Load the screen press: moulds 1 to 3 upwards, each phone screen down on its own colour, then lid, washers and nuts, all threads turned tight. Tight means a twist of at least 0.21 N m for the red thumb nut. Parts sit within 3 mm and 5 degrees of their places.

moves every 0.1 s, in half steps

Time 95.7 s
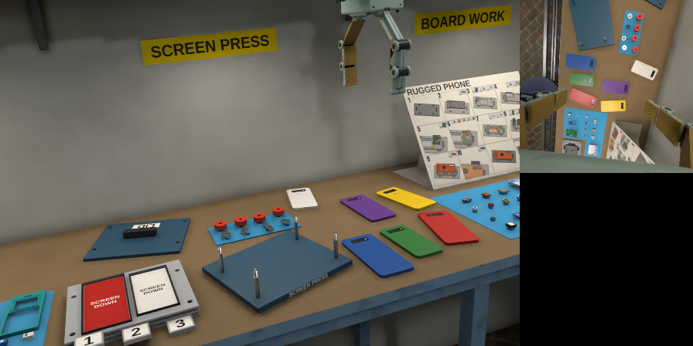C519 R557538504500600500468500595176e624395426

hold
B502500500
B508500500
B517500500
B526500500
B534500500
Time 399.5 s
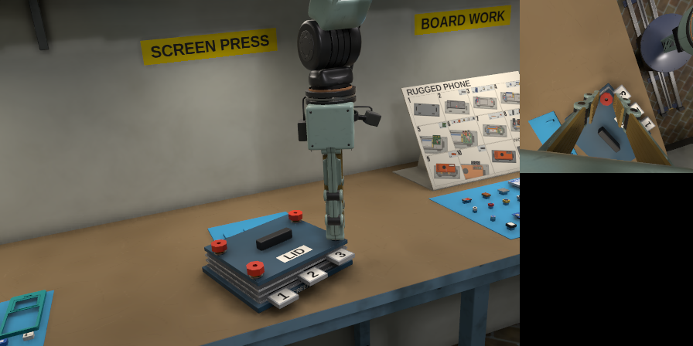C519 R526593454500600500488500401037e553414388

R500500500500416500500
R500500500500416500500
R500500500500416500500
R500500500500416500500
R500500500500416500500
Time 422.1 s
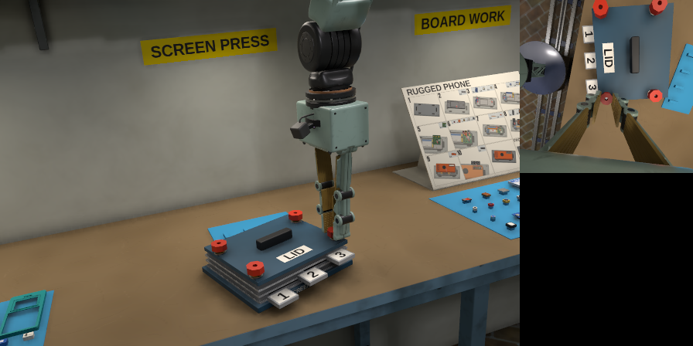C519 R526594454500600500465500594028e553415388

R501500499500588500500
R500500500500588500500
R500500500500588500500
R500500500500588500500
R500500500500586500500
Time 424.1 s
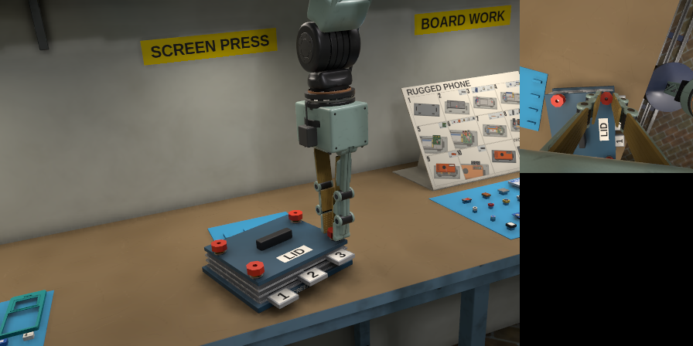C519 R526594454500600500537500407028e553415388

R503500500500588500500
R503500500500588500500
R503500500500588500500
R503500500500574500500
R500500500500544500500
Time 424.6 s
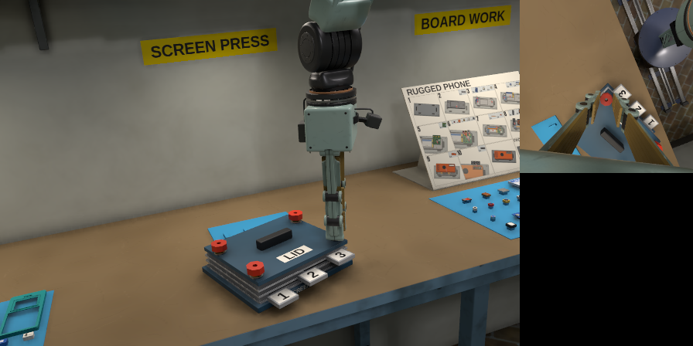C519 R526594454500600500469500405031e553415388

hold
hold
R500500500500502500510
R500500500500502500506
hold
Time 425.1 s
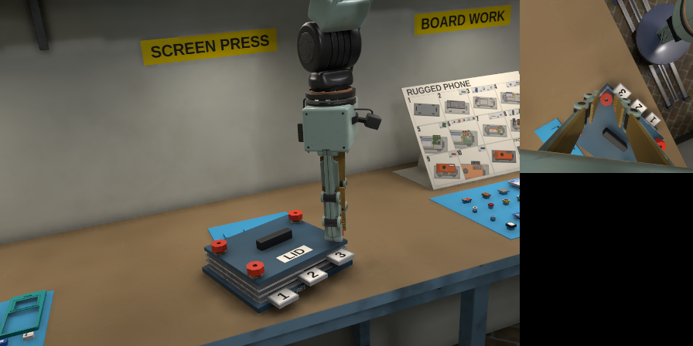C519 R526594454500600500467500406037e553415388

hold
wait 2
R499486501500498500500
R497474500500494500500
R490468499500474500500
R482476499500452500500
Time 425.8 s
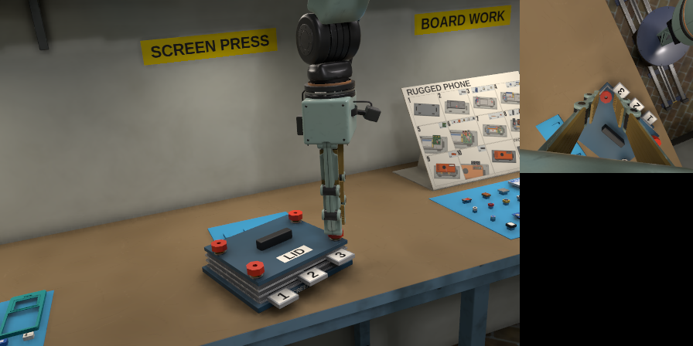C519 R526590454500600500474500404037e554413386

R473486499500432500500
R469496497500420500500
R466502497500414500500
R466500497500412500500
R469498497499414501500
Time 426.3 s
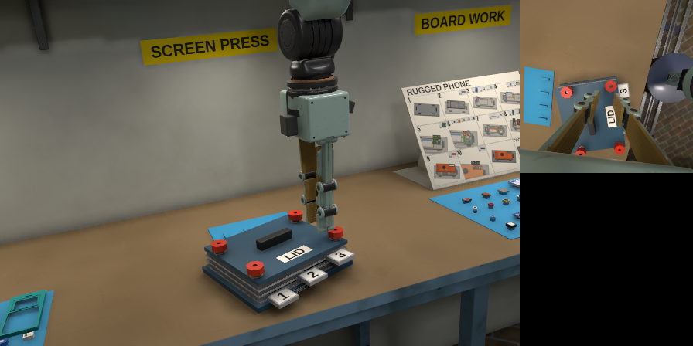C519 R518588453500600501542500409037e550413384

R469500497499414501500
R466500497499414501500
R466500497500414500500
R467500499500414500500
R467502496500414500500
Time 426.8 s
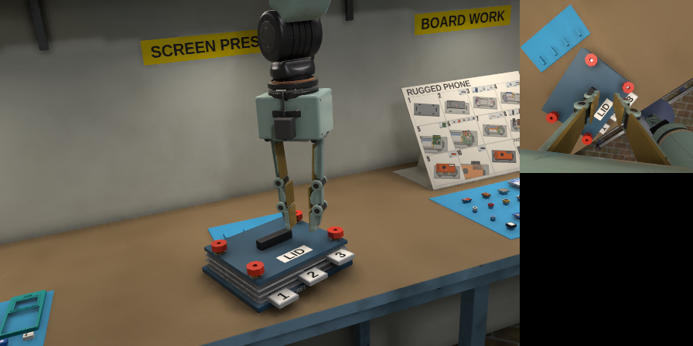C519 R509588453501600500594499465037e545414384

R466500497500414503500
R466500497500414503500
R467500499499414501500
R467502496500414500500
R469500497500414500500
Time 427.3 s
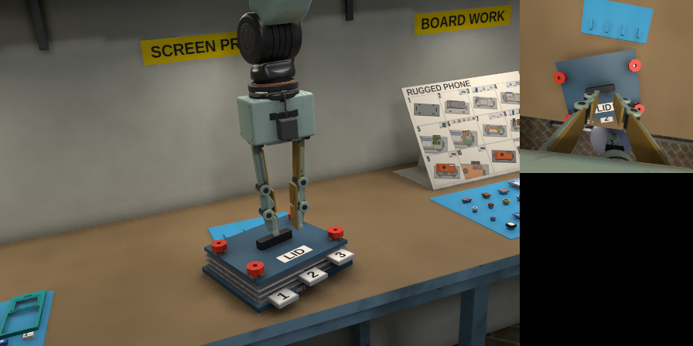C519 R501588452501600500591499541037e541416384

R466498497500414503500
R465500499500414503500
R467500496500414500500
R467500496500414500500
R466500497499414501500
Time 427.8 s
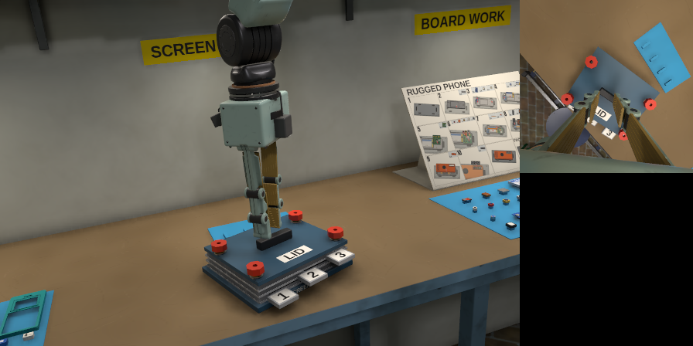C519 R492588451501600500537500593037e536417384

R467500499500414503500
R467502499501414501500
R467500496501414501500
R466500497500414500500
R466500497499412501500
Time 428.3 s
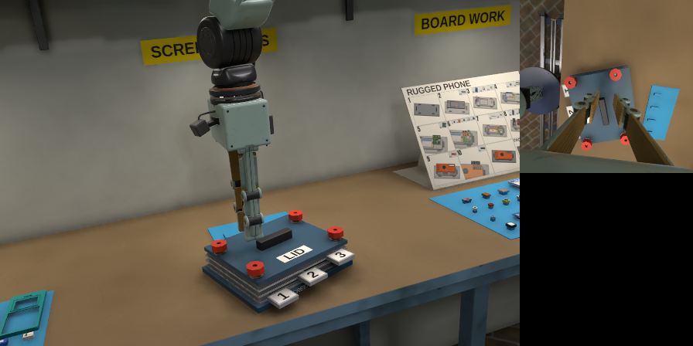C519 R484588450501600500461500592037e531419383

R467500499499414501500
R469500497499414501500
R467500496501414501500
R466500497501414501500
R467500496500416500500
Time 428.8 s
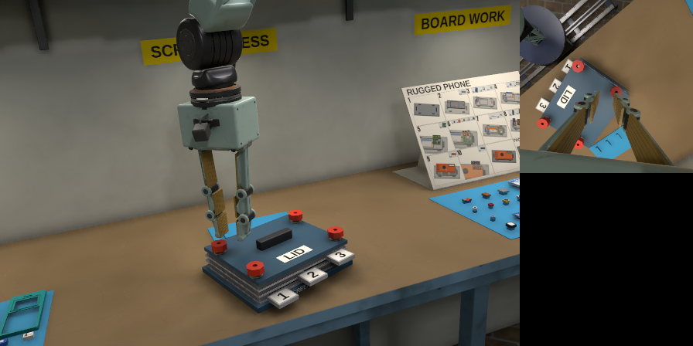C519 R475588450500600500408500538037e527420383

R470502499499422501500
R473502499499432501500
R482504499500452503500
R489506497501470501500
R496508499501486501500
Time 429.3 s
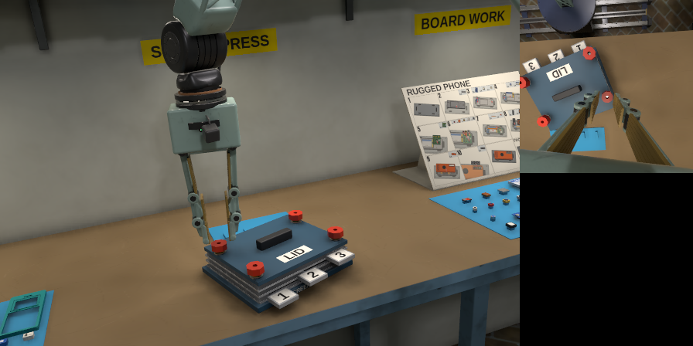C519 R469589449500600500401500486037e523422383

R499506501500494500500
R500504500
R500502500
hold
hold
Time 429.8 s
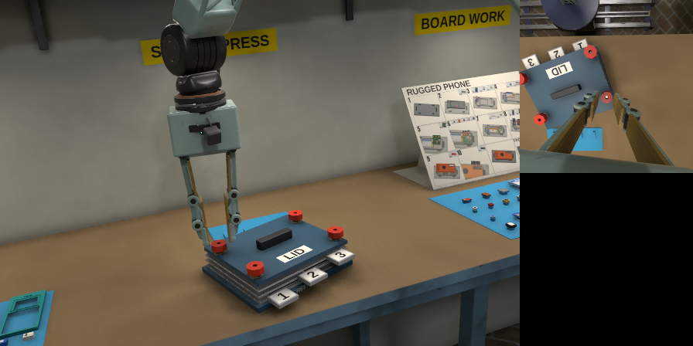C519 R469590449500600500401500484037e523423384

R500508500
R500516500
R500522500
R500518500
hold
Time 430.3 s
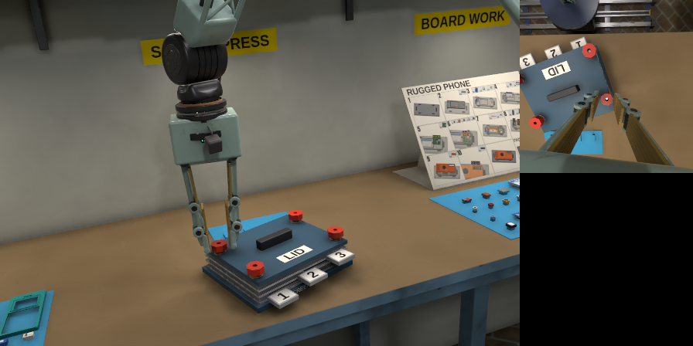C519 R469594449501600500401501484037e522424385

hold
R500498500500500500463
hold
hold
hold
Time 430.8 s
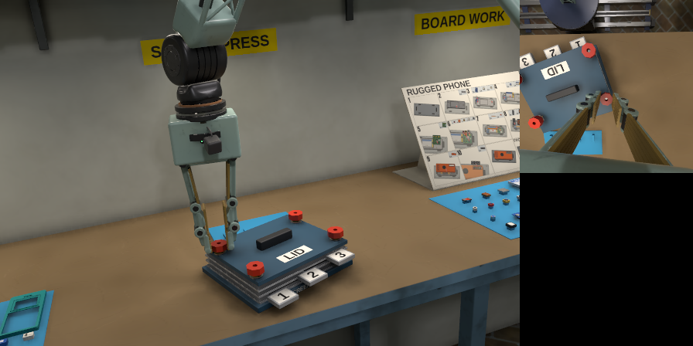C519 R469593449500600500401500484029e521424386

R501500501
hold
R501500501500506500500
R501500501500534500500
R501500501500564500500
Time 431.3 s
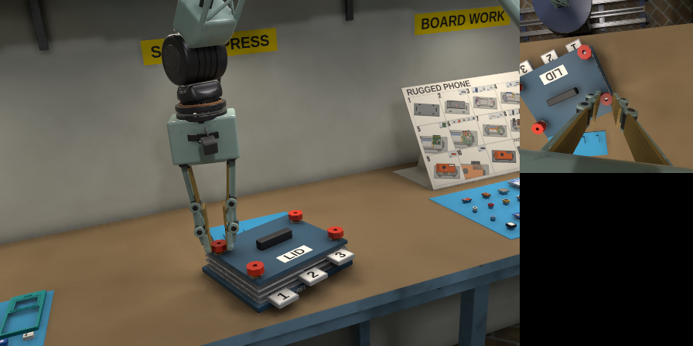C519 R469593449500600500400500499028e522424386

R501500501500582500500
R501500501500586500500
R501500501500586500500
R503500500500586500500
R503500500500588500500
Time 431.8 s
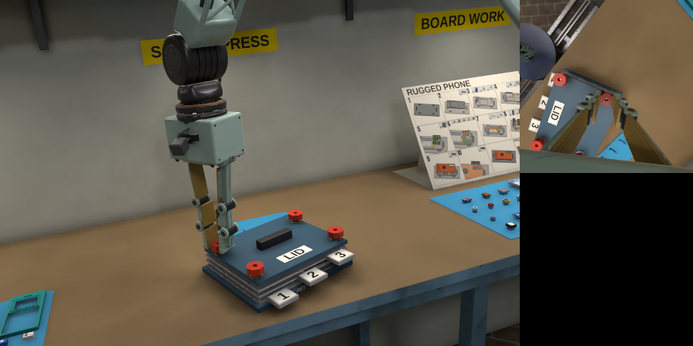C519 R469594449500600500426500567028e522424386

R503500500500588500500
R503500500500586500500
R503500500500586500500
R503500500500586500500
R503500500500586500500
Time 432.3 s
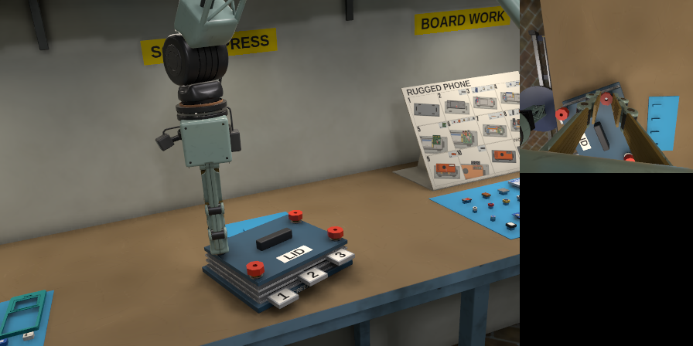C519 R469594449500600500492500600028e522424386

R503500500500586500500
R503500500500588500500
R503500500500588500500
R503500500500586500500
R503500500499586499500
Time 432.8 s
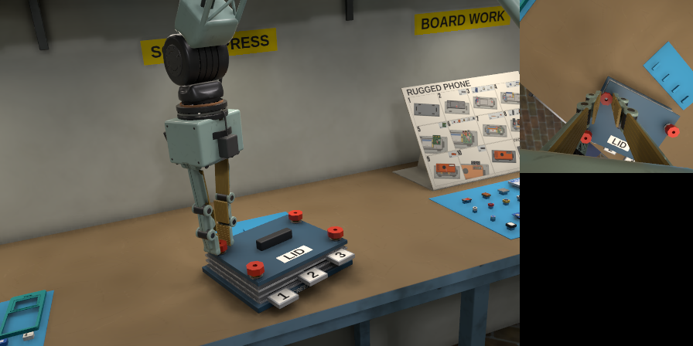C519 R469594449499600500563500578028e522424386

R503500500499586499500
R503500500499588499500
R501500499500588500500
R501500499500588500500
R501500499500586500500
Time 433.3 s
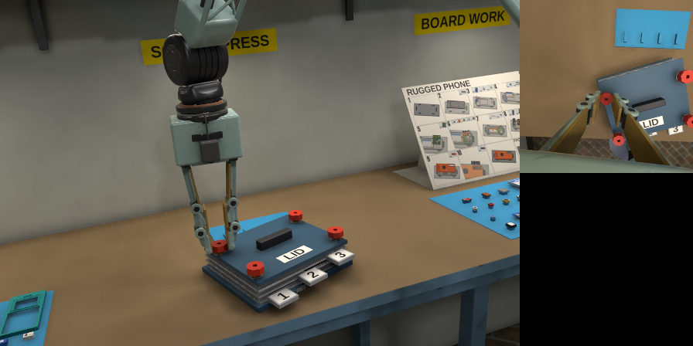C519 R469594449500600500599500515030e522424386

R501500501500570500500
R501500501500540500500
hold
hold
R501500501500504500510
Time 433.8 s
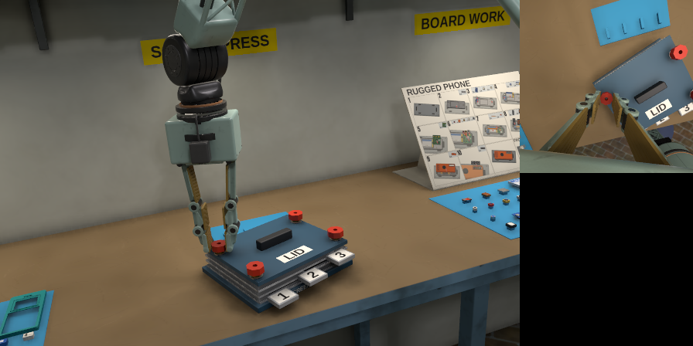C519 R469594449500600500600500491030e522424385

R501500501500504500506
hold
hold
hold
hold
R500486500500498500500
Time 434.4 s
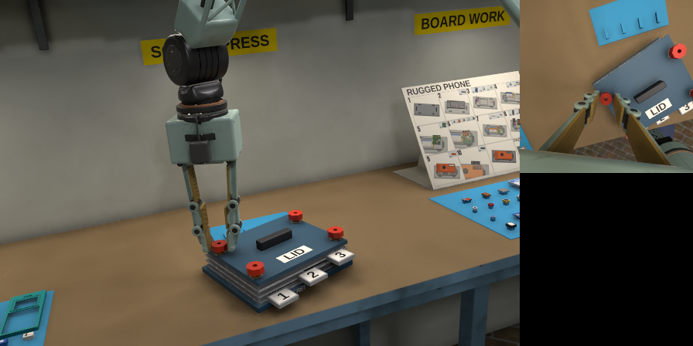C519 R469594449500600500599500490037e522424386

R501474499500492500500
R507468493500472500500
R510478487500450500500
R513488482499430499500
R514494480499418499500
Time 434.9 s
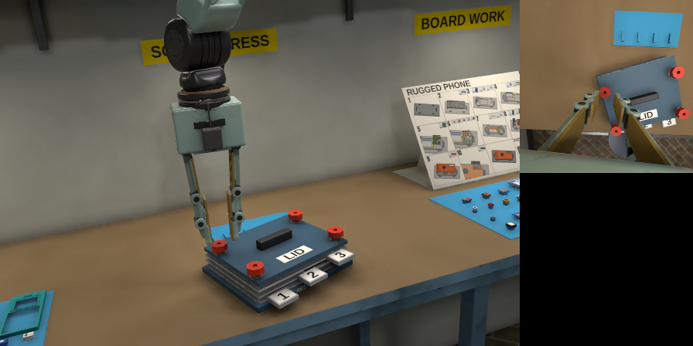C519 R471588446500600500596500529037e525421382

R516500479499412499500
R517500477500412500500
R516500479500414500500
R516500479500416500500
R514500480500416500500
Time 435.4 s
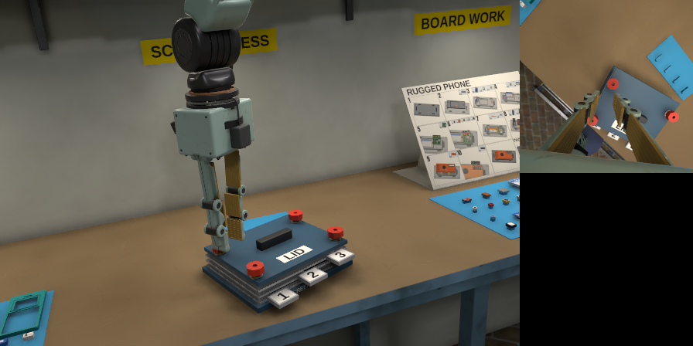C519 R475588441499600501548500588037e527418378

R517500477499414499500
R517500477499412499500
R516500479499412499500
R516500479500412500500
R516500479500412500500
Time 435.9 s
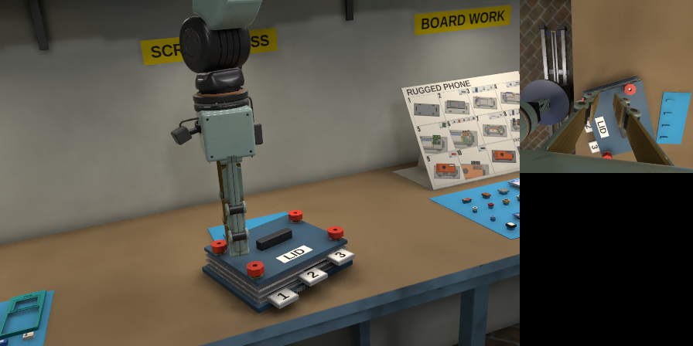C519 R479588435499600500471499596037e530415375

R517500477500412500500
R516500479499414499500
R516500479500414497500
R516500479500412500500
R516498479500412500500
